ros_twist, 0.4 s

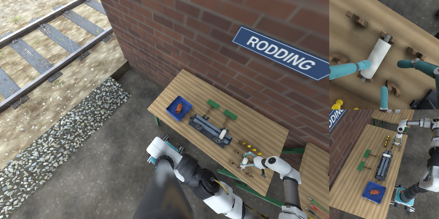R 380 -562 82, 0 0 -100, 0 100 0, 59, tips 0 -36 199, 31 18 200, -31 18 199. Base. Camera 20 21 1120, 29 23 -93, 61 -79 -1

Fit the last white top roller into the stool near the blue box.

twist: {linear: {x: -0.005, y: -0.017, z: -0.007}, angular: {x: 0.00, y: 0.00, z: 0.00}}
gripper: {position: 0.059}
thumb: {thumb_x: 0.000, thumb_y: 0.000, thumb_z: 0.000}
index: {index_x: 0.000, index_y: 0.000, index_z: 0.000}
middle: {middle_x: 0.000, middle_y: 0.000, middle_z: 0.000}
cmd_vel: {linear: {x: 0.000, y: 0.000}, angular: {z: 0.000}}
